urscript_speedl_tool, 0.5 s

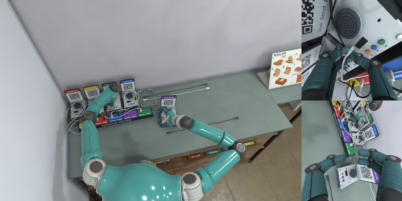R 36 1143 724, -63 55 55, 10 -64 76, 25, tips 0 -21 129, 12 20 131, -12 20 131. L -344 1322 949, -35 93 11, 67 34 -66, 0, tips 0 2 143, 12 -12 147, -12 1 143. Base. Camera 1388, -1 80 59, 100 1 0

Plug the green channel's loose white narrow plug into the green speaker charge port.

speedl(in_tool([0.000, 0.000, 0.000, 0.00, 0.00, 0.00]), a=5) # right
rq_move(205) # right
set_thumb([0.000, 0.000, 0.000]) # right
set_index([0.000, 0.000, 0.000]) # right
set_middle([0.000, 0.000, 0.000]) # right
speedl(in_tool([0.001, -0.005, -0.017, 0.00, 0.00, 0.00]), a=5) # left
rq_move(255) # left
set_thumb([0.000, 0.010, 0.010]) # left
set_index([0.000, -0.009, 0.007]) # left
set_middle([0.000, -0.010, 0.006]) # left
set_base([0.000, 0.000, 0.000])
